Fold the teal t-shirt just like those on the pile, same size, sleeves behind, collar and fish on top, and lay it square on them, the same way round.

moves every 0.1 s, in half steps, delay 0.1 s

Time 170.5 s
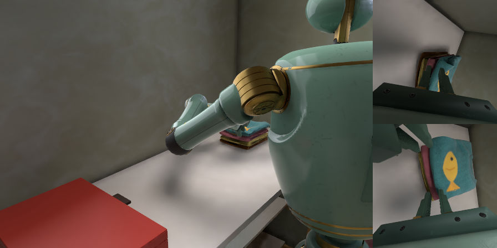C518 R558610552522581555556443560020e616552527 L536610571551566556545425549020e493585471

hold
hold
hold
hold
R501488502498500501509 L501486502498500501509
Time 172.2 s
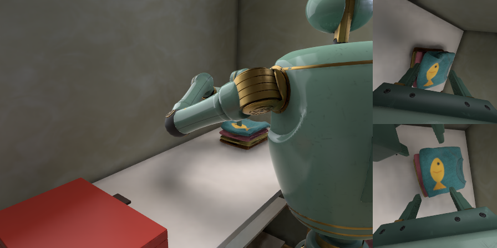C518 R562595555515586548560454565083e624543533 L539595573543577547552436556083e493574481

R528474514495500504511 L517474510493500507511
R529474516495502504500 L518474511493500507500
R529474516495502504510 L518474511494500505510
R528476514495500504500 L517474510494500505500
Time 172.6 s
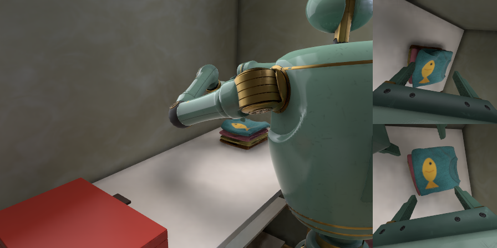C518 R568590558512589544562458566104e632541537 L543590576540581543555442560104e496569488

R525476511495500504506 L514476509495500506506
R523480511495500504500 L513480508495500506500
R517484510 L511484505496500505500
R509490506498500501500 L505490504
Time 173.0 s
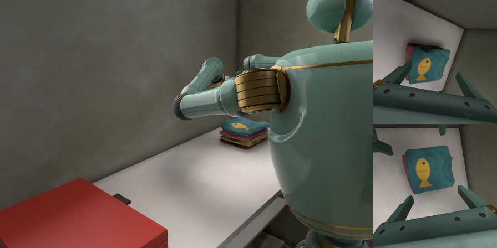C518 R573585561510590541563462568110e639539539 L546586578536584539557446562110e499563493

hold
hold
hold
L503506500497500502488
R502498499 L502514503495500504470
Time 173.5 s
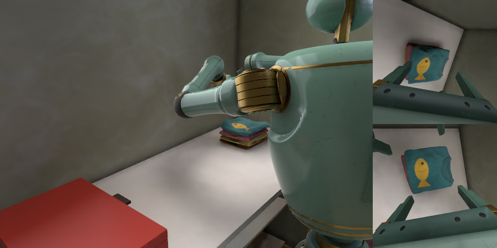C518 R573584562509591541563463568110e640538540 L546585578536585539558447562110e500562494

L503520508494500505500
L501524509495500506480
L503526510493500507500
L503530510491500509479
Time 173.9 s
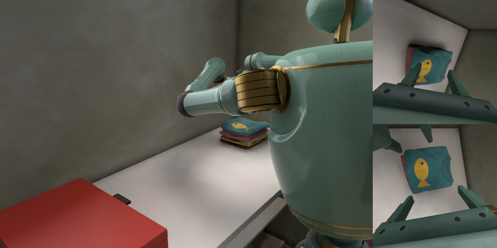C518 R574584562510591541563463568110e640538540 L547589580533588536559452564059e503562496

L504530512491500509500
L504530512493500507482
L504528512493500507500
L503524510493500507489
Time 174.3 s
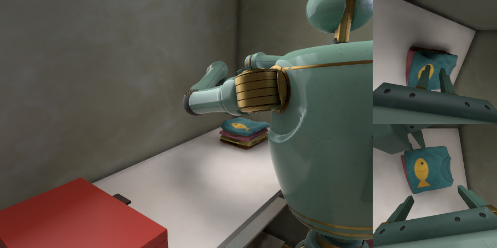C518 R574584562510591541563463568110e640538540 L547596583528591530562459567020e508562500

L503520508495500506500
L501518504496498505500
L500514503497498502500
L500510500498500501500
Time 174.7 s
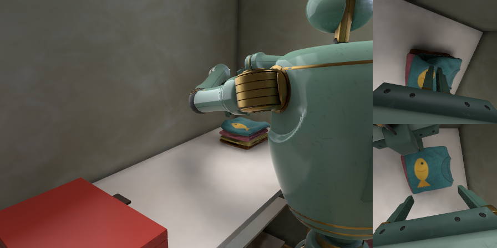C518 R574584562510591541563463568110e640538540 L548601584524594526564465569009e513561502

L500510497
L499514496
L498516497
L498516497
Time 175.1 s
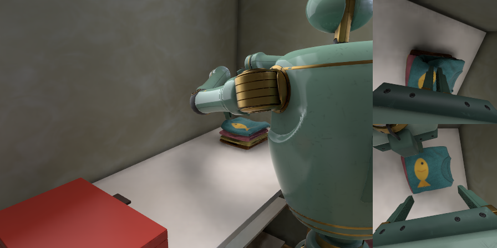C518 R574584562510591541563463568110e640538540 L548604584523594525564466569009e514562502

L498516497
L498518497
L499518498
L500516497
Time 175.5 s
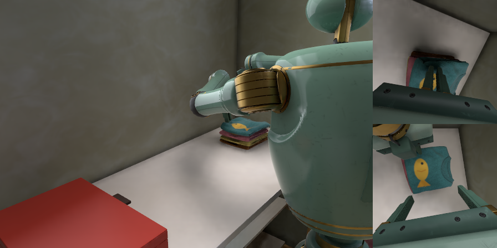C518 R574584562510591541563463568110e640538540 L547608584523594525564466569009e513564501

L500516497
L498514497
L499512498
L499508498
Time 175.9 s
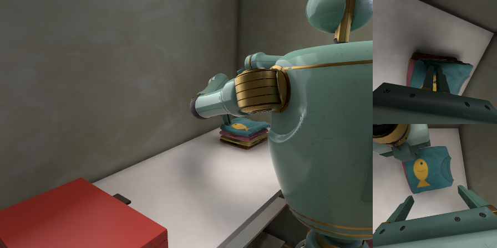C518 R574584562510591541563463568110e640538540 L547611584523594525564466569009e514566501

L500506497
hold
hold
hold
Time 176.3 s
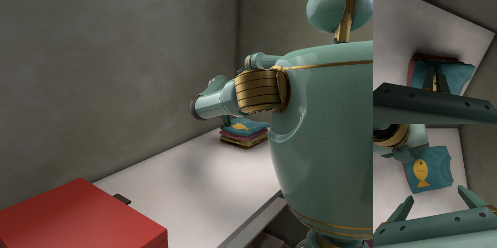C518 R574584562510591541563463568110e640538540 L547613583523594525564466569008e513567500

L500488500
L500476500500500500503
L502470499
L502470499
L500472500
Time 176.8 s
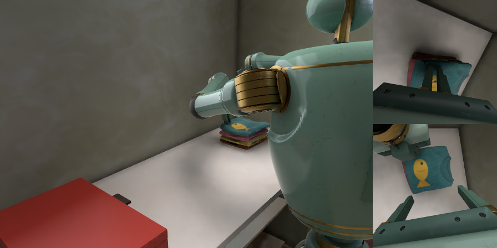C518 R574584562510591541563463568110e640538540 L547609583523594525564466569011e513565501

L500472500500500500503
L502472499
L502472499500500500511
L500476497502500499500
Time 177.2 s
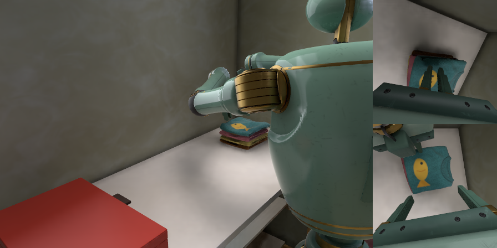C518 R574584562510591541563463568110e640538540 L547603584523594525564466569014e512562502

L500478493505500496517
L499476491505500494500
L500474490507500493520
L500472490507500493500
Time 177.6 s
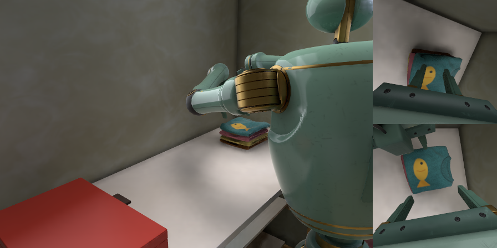C518 R574584562510591541563463568110e640538540 L547598583525593528563463568042e510562500

L499470488509500491519
L499468488509500491500
L500468490509500491517
L500468490508500494500
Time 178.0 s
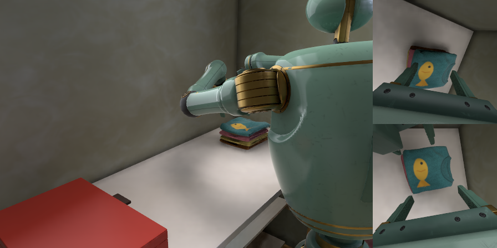C518 R574584562510591541563463568110e640538540 L547592580531589533560455566081e505562497

L500472490508502494512
L499476491505502494500
L500480493504500495500
L501488494
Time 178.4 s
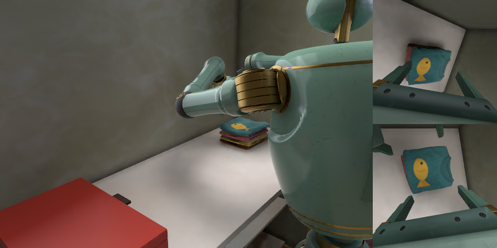C518 R574584562510591541563463568110e640538540 L546586579535586538559448563110e501562495

L500496497502500499500
hold
hold
R509498491498502501500 L498496484497502502500
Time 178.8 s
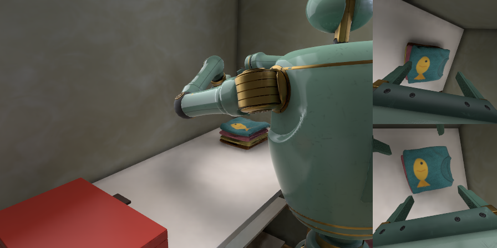C518 R574584562510591541563463568110e640538540 L546585578536585539558447562110e500563494

R518494484496506501500 L497492468496504505500
R525492480494508502500 L494490455496506508500
R528492477492508503500 L491490450494506509500
R531490478491508501500 L489488444493508510500
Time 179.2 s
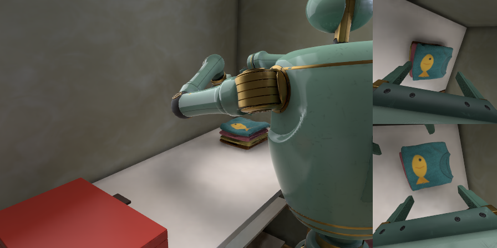C518 R577584559510592538566465567110e643536540 L545584573534587537561450562110e497562492

R533490474490510503500 L490486438493508510500
R536490471490512503500 L489486434491510511500
R538490470488512501500 L488484432491510511500
R539488469488512501500e532486504 L489484431491510511500
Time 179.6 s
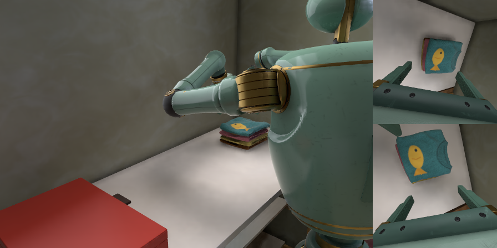C518 R583582554510594532571471564110e650532541 L543581560529591531568458560110e490558487

R538488467488512504500 L488484429489510513500
R538488467488512504500 L487486428489510513500
R538488470488512501500 L487484431489508513500
R536488471488510501500 L486484433491508511500
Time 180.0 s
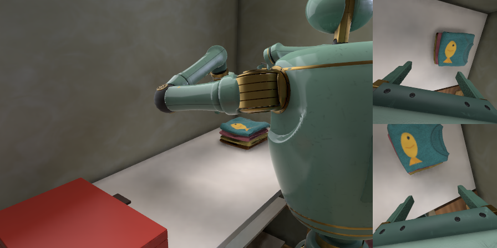C518 R591580547510597523577478560110e657529542 L540578546523595523575468558110e484553482

R534490473490510503500 L489486437491508511500
R531490475490510503500 L489488441491508511500
R528492474491508501500 L490486445491508509500
R525492480493508500500 L490488453493508507500
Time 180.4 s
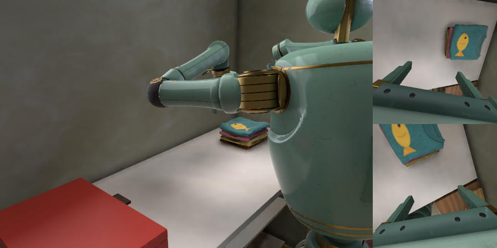C518 R599577541510598515582483555110e665526542 L538575533516597517581477555110e479547477

R520492483494506502500 L492492461495506506500
R512496489496504501500 L496494478
hold
L499498498498500501500
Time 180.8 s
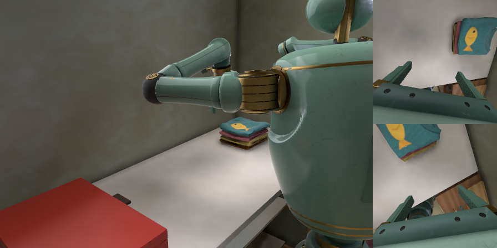C518 R603576538509599511584487552110e669524541 L536574525512598514583482552110e477543474

hold
L502498499
hold
hold
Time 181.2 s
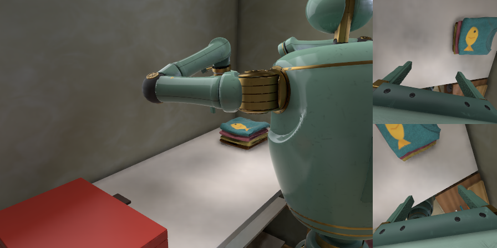C518 R603576538510599510584486552110e669524541 L536574525512598513583483552110e477543474

hold
hold
hold
hold
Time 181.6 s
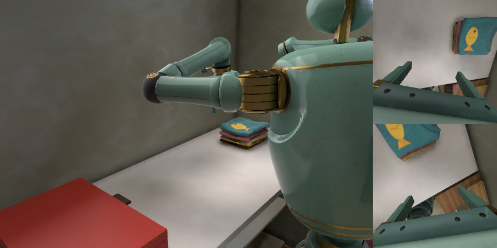C518 R603576538510599510584486552110e669524541 L536574525512598513583483552110e477543474

hold
hold
hold
hold
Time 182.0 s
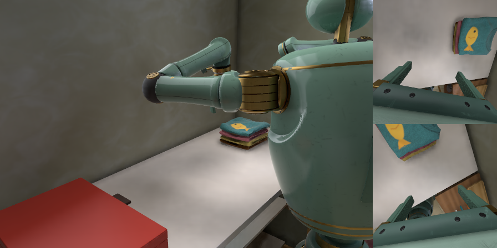C518 R603576538510599510584486552110e669524541 L536574525512598513583483552110e477543474

done
